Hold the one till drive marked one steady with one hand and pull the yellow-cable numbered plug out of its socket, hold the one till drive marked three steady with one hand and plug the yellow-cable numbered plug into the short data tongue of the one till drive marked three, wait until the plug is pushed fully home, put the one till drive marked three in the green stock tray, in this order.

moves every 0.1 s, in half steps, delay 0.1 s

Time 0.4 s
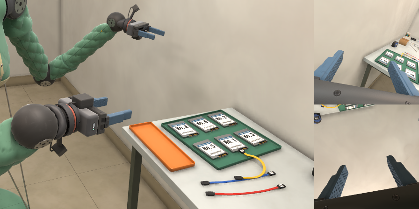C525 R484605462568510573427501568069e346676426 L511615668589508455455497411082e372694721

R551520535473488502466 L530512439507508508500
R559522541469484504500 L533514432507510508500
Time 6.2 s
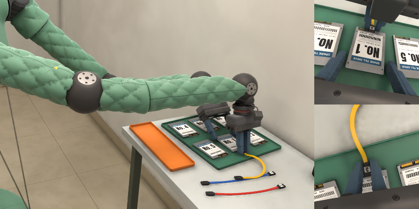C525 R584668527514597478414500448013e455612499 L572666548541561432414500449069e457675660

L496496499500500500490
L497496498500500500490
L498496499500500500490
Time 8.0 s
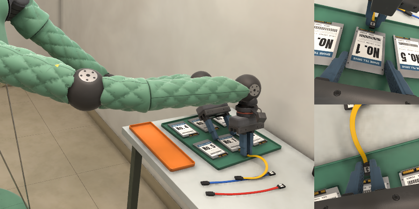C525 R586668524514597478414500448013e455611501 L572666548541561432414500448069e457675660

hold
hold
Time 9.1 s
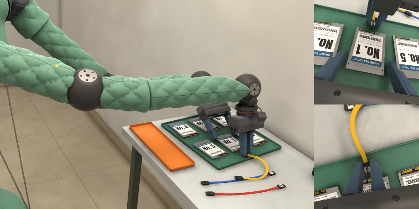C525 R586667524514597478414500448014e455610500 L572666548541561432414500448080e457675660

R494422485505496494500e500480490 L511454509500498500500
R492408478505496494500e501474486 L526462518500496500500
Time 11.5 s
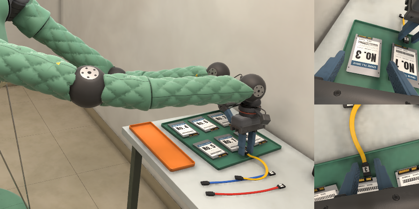C525 R585667524508598484416498445028e456609503 L591660561547562436419500441080e464666660

hold
hold
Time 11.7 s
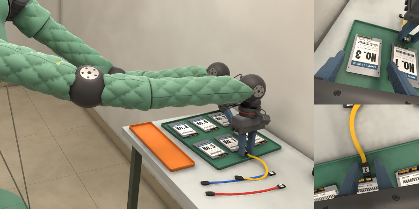C525 R585667524508598484416498445028e456609503 L591660561547562436419500441080e464666660

R496496499 L497496498
R497496500500500500472
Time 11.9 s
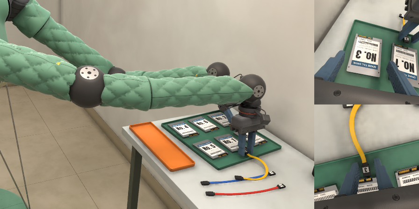C525 R585667524508598484416498445028e456609502 L591660561547562436419500441080e464666660

hold
hold
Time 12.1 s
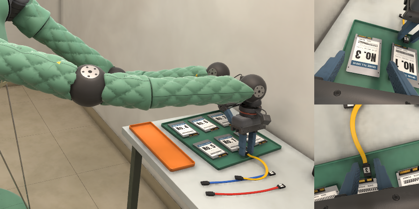C525 R585667524508598484416498445016e456609504 L591660561546562436419500441080e464666660

hold
hold
hold
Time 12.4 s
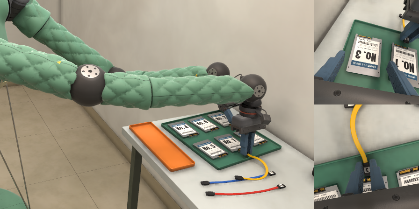C525 R585667524508598484416498445013e456608504 L591660561546562436419500441080e464666660

R493484499501500498500 L498500499500500500496
R494470498 L497504498
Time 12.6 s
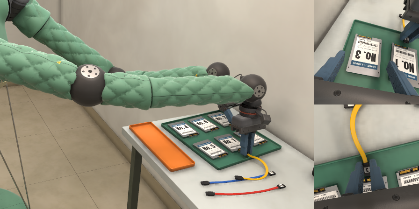C525 R585667524508598484416498445013e456608504 L591660561546562436419500441080e464666660

R495454493501498496500 L497508498
R495438491501498493500 L497510498
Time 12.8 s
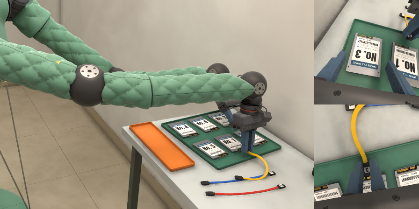C525 R585664524508598484416499445013e456608502 L591661560546562436419500441076e464667660

R495422481501498488500 L497512498
R494408475501496488500e497478478 L496512499
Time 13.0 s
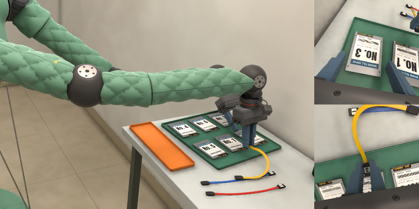C525 R585657522512598484417501445013e456606498 L591663560546562436419500441076e463667660

R493400467503496490500e496474476 L497512500
R491398463503496490500e495472473 L499510502
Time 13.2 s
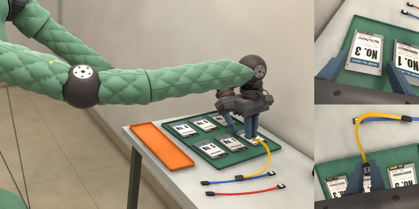C525 R585647520516598485418505443013e454604491 L591665560546562436419500441076e463668660

R492408458501496488500 L498506499
R492424461500498490500 L498502499
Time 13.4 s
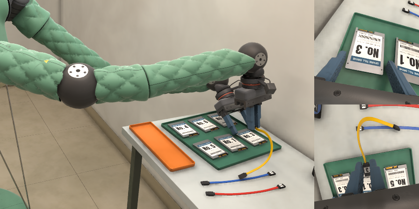C525 R584637515520597486419509442013e453601485 L591666561546562436419500441076e462668660

R494440465501498493500
R495460471502498494500
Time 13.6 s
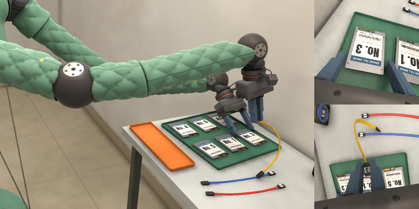C525 R584630512524596486420512442013e452599480 L591667560546562436419500441076e462669660

R497476475
R498486480
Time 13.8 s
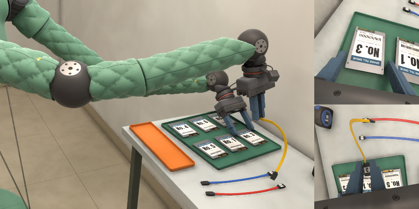C525 R584627509526596487420514441013e451597477 L591667560546562436419500441076e462669660

hold
R497496498
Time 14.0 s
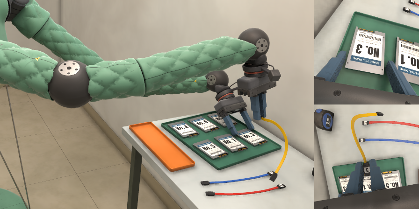C525 R584626507526596487420514441013e450597476 L591667560546562436419500441076e462669660

R496494499500500497500
hold
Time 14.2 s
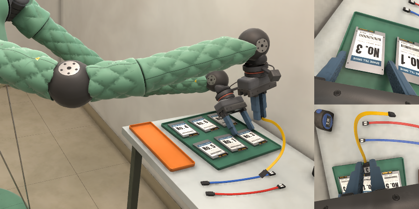C525 R584626507526596487420514441013e450596476 L591667560546562436419500441076e462669660

hold
hold
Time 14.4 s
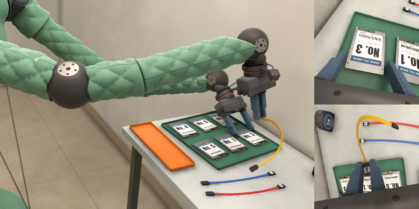C525 R584626507527595487421515441013e450597475 L591666560546562436419500441076e462669660

hold
R496496499
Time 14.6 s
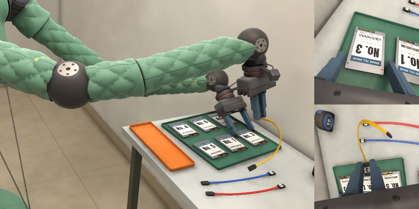C525 R584626507527595487421515441013e450597475 L591667560546562436419500441076e462669660

R494494498 L497496500
hold
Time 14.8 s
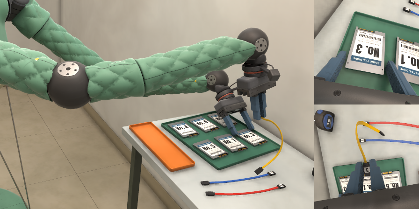C525 R584626507527595487421515441013e450597475 L591667560546562436419500441076e462669660

hold
hold
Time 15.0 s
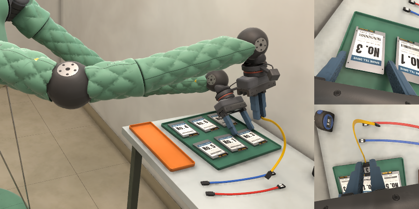C525 R584626507527595487421515441013e450597474 L591667561546562436419500441076e462669660

hold
hold
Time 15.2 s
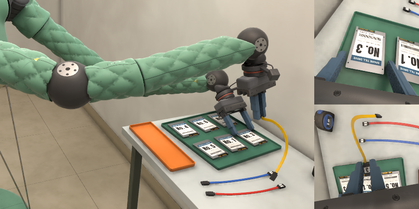C525 R584626507527595487421515441013e450597475 L591667561546562436419500441076e462669660

hold
hold
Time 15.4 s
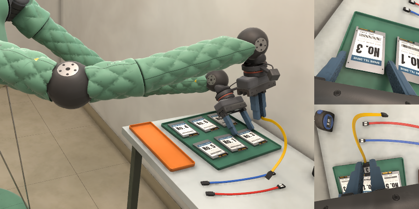C525 R584626507527595487421515441013e450597475 L591667561546562436419500441076e462669660

hold
hold
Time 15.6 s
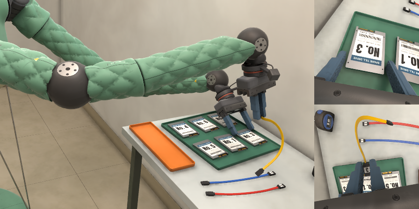C525 R584626507527595487421515441013e450597475 L591667561546562436419500441076e462669660

hold
hold
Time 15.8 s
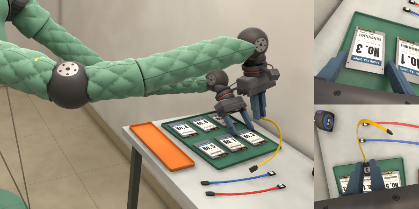C525 R584626507527595487421515441013e450597475 L591667561546562436419500441076e462669660

hold
hold
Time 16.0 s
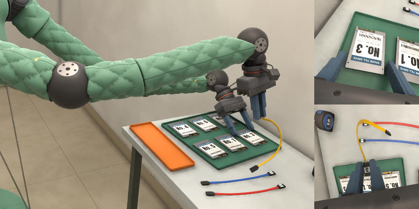C525 R584626507527595487421515441013e450597475 L591667561546562436419500441076e462669660

hold
hold
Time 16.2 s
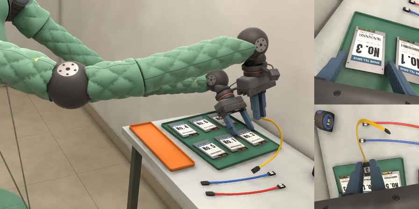C525 R584626507527595487421515441013e450597475 L591667561546562436419500441076e462669660

hold
hold
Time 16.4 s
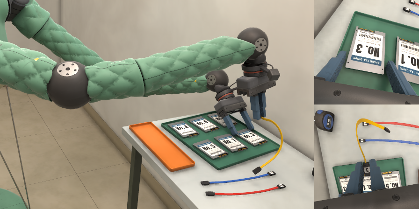C525 R584626507527595487421515441013e450597475 L591667561546562436419500441076e462669660

hold
hold
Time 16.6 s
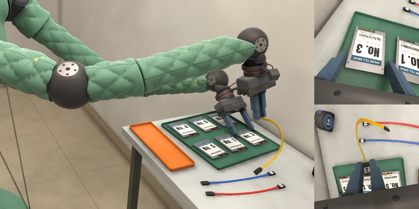C525 R584626507527595487421515441013e450597475 L591667561546562436419500441076e462669660

hold
hold
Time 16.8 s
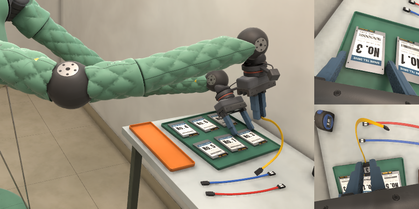C525 R584626507527595487421515441013e450597475 L591667561546562436419500441076e462669660

hold
hold
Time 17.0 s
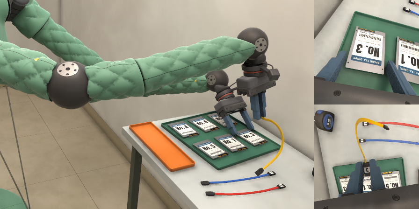C525 R584626507527595487421515441013e450597475 L591667561546562436419500441076e462669660

hold
hold
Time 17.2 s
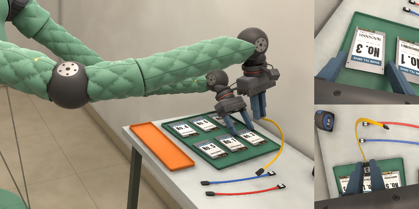C525 R584626507527595487421515441013e450597475 L591667561546562436419500441076e462669660

hold
hold
